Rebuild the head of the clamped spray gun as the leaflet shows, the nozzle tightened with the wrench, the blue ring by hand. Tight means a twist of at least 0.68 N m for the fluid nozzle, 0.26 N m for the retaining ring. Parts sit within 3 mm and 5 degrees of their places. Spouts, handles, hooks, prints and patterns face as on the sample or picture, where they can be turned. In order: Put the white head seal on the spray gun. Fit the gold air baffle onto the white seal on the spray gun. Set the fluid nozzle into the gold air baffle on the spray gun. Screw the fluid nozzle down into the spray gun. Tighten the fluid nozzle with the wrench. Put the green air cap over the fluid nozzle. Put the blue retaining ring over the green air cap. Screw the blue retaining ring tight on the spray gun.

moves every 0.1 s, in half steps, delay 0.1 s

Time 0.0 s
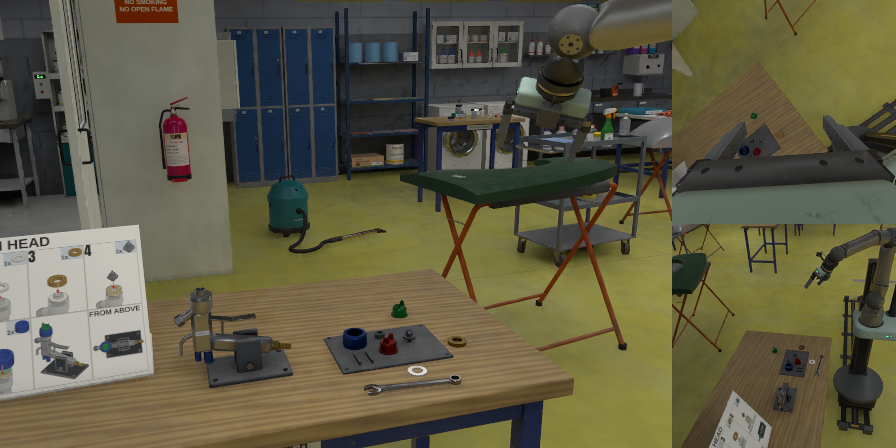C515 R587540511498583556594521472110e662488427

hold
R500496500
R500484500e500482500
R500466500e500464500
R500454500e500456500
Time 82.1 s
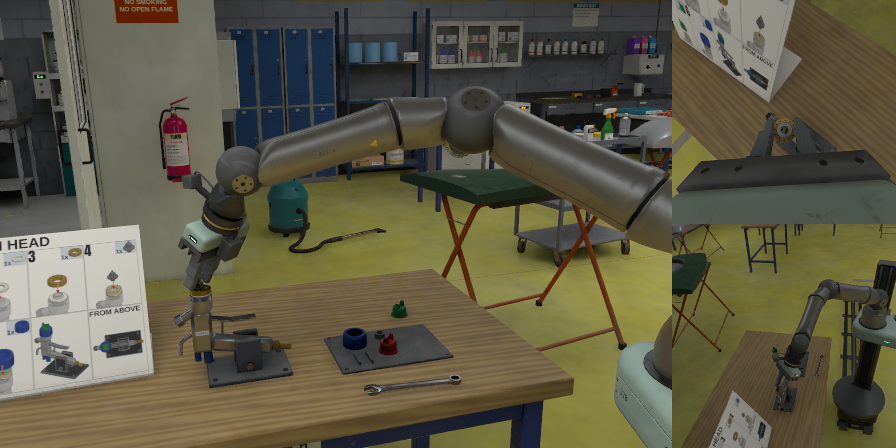C515 R437590489455586523545499589028e551522476

R497500497499422499500
R498500496499422501500
R500500494499422501500
R501502496500422500500
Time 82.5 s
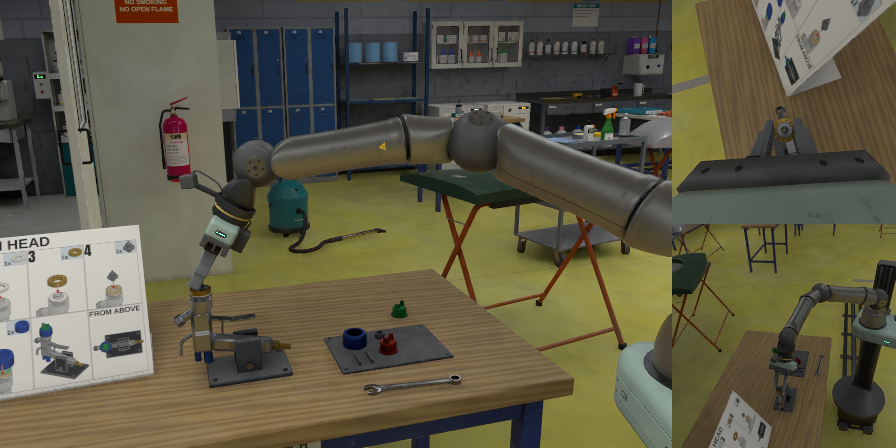C515 R437590488450587494487500599028e556532487

R501502496500426500500
R501502496500442500500
R500502497500462500482
R501500499501480501500
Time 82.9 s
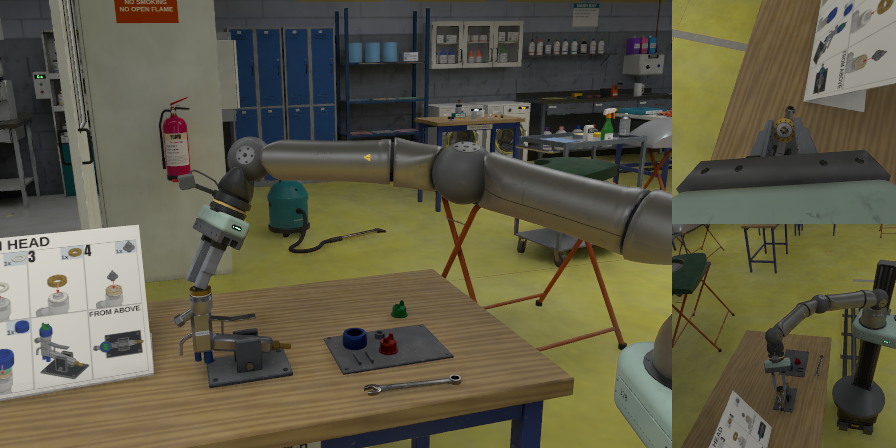C515 R437590487460587471442500582028e550544485

hold
hold
R499502501500504500500
R499502501499516499500
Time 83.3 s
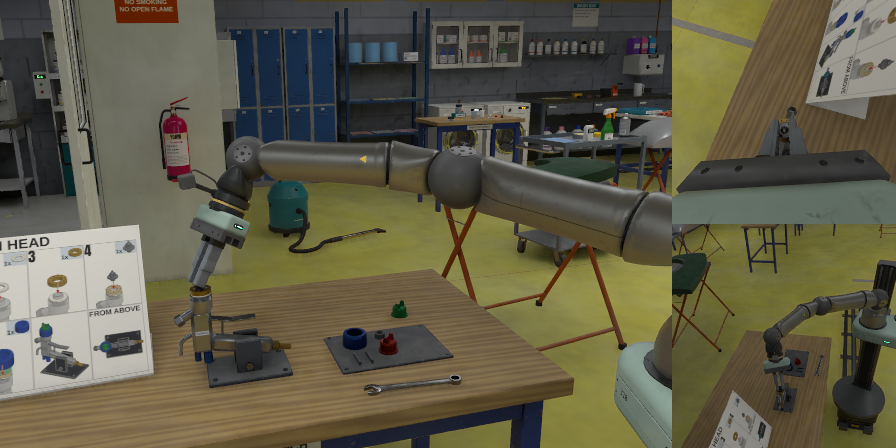C515 R437590487460586469438500578012e548546483

R500502503500532500500
R499502504501548499500
R499502504501560499500
R499502504500564500500
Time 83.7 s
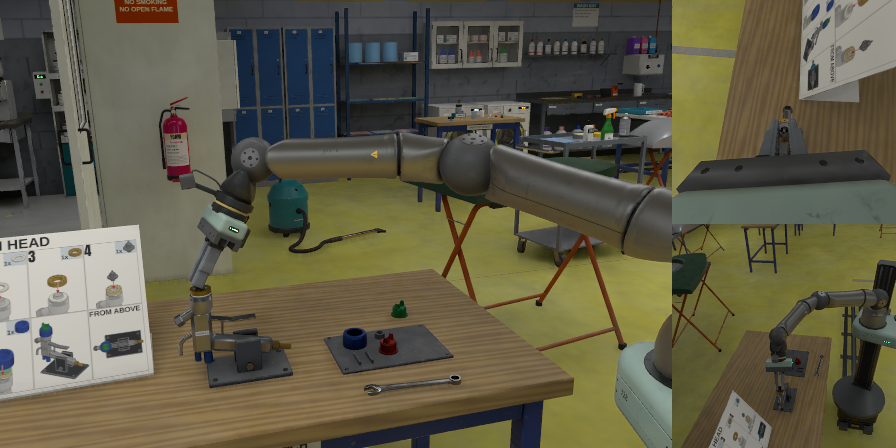C515 R437590487454587481462500593013e553541488

R500502506499562499497
R502502504499548499506
R500502503500532500500
R501502501500516500500
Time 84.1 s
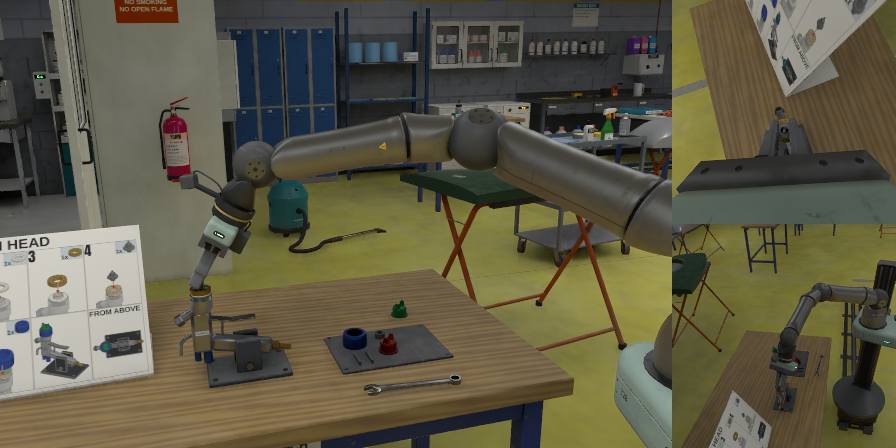C515 R437590488450586501502500600013e557531487

hold
hold
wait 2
R500502500500500500515
hold
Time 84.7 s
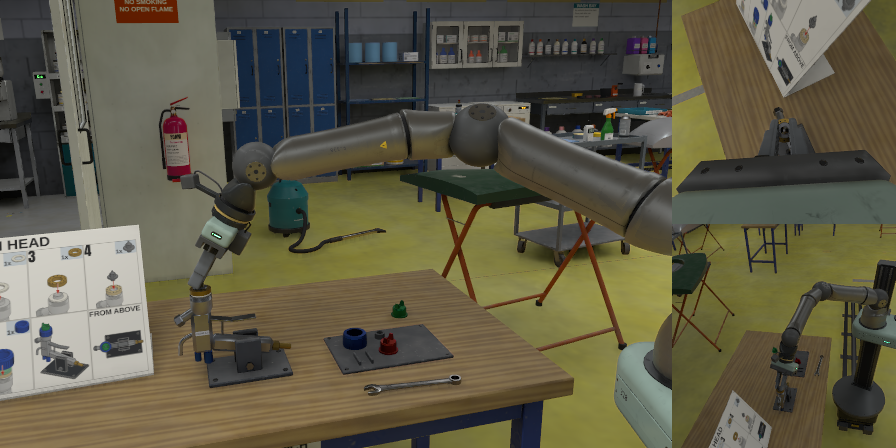C515 R437590488450586503506500600013e557529486

hold
hold
hold
R500498500
hold
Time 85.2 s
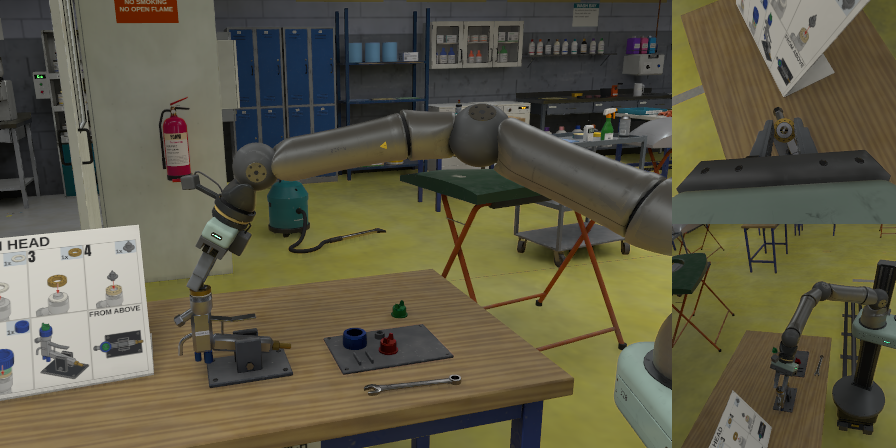C515 R437590488450586503506500600028e557529486

hold
hold
R500486500
R507472498
R538476494500498500500
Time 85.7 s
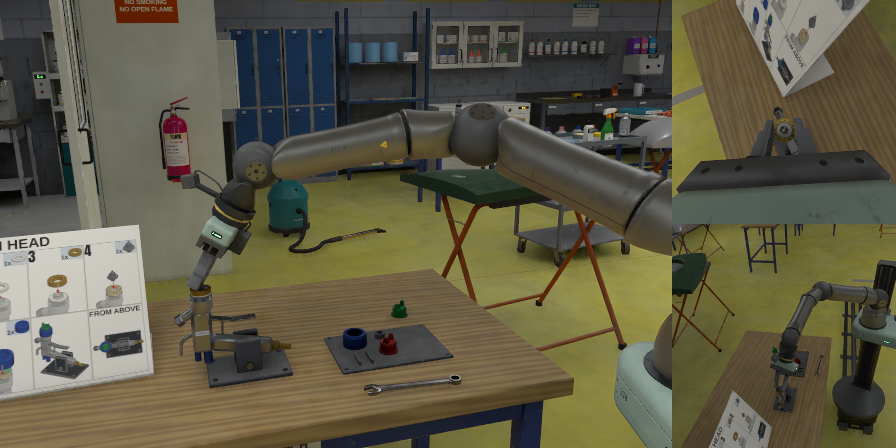C515 R437589488450586503506500600028e557529486

R570492490500496497500
R586514491499494499500
R589536488500492500500
R591544487500492500500e571474534
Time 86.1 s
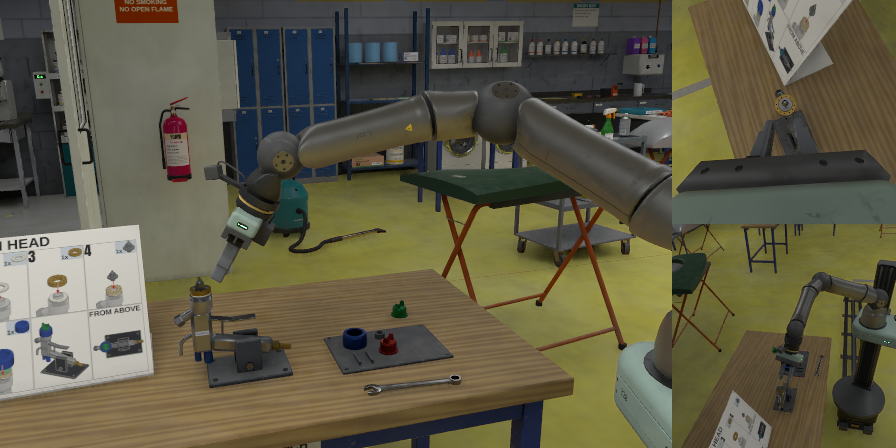C515 R448586487450587502504500600028e568520492

R593544486499494499500e568478529
R591544488499494499500e564478522
R591544488500494500500
R591544488500494500500
